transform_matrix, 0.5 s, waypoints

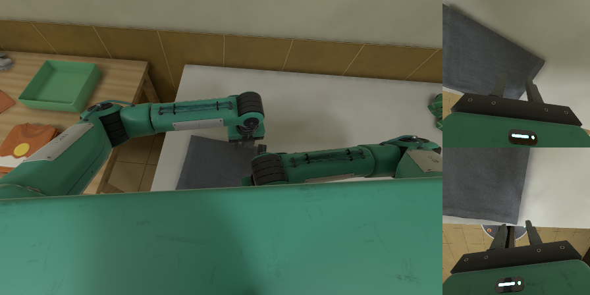R 265 -127 892, 1 -3 -100, 8 -100 3, 42. L 433 -99 907, 1 -2 -100, 6 -100 2, 42. Base. Head -3 63. Camera 118 -4 1524, 45 -2 -89, -5 -100 0
right matrix: 0.997 0.079 0.013 0.265 0.079 -0.996 -0.032 -0.127 0.010 0.033 -0.999 0.892; gripper: 0.042
left matrix: 0.998 0.063 0.012 0.433 0.063 -0.998 -0.023 -0.099 0.011 0.024 -1.000 0.907; gripper: 0.042
base: 0.000 0.000 0.000
head: -0.052 1.100

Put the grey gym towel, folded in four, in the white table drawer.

right matrix: 0.985 -0.173 0.003 0.267 -0.173 -0.985 0.018 -0.128 -0.001 -0.018 -1.000 0.883
left matrix: 0.985 -0.174 0.007 0.460 -0.174 -0.985 0.015 -0.158 0.004 -0.016 -1.000 0.892
head: -0.050 1.098
